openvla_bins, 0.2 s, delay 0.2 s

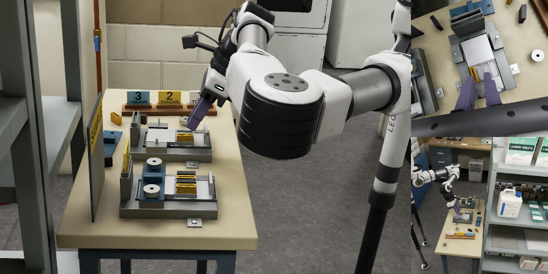R -23 -32 1057, -49 77 42, 7 -45 89, 17. Base. Camera 511, 5 -90 -44

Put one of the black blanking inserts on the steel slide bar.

112 117 146 115 194 146 103 128 128 128
